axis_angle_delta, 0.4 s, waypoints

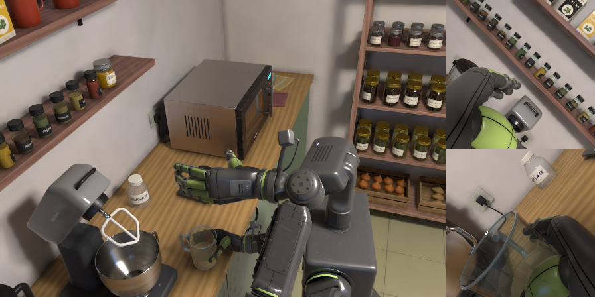R 442 -125 73, 77 63 -8, 63 -77 -2, 96, tips 15 -17 121, 21 111 122, 4 109 123, -13 109 120, -28 107 101. L 319 145 659, 66 -74 -17, -75 -66 -6, 96, tips 15 12 123, 21 -106 124, 4 -106 125, -13 -107 122, -28 -104 102. Camera 118 803 1165, 19 -80 -57, -98 -19 -6

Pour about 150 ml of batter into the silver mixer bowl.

right position: 0.1 0.1 0.1; rotation: -0.57 0.25 0.79 0.6; gripper: 8.8; thumb: 0.0 1.0 0.2; index: 0.0 -0.7 0.2; middle: 0.0 -1.4 0.2; ring: 0.0 -1.6 0.2; little: 0.0 -1.0 0.6
left position: 0.0 -0.1 0.0
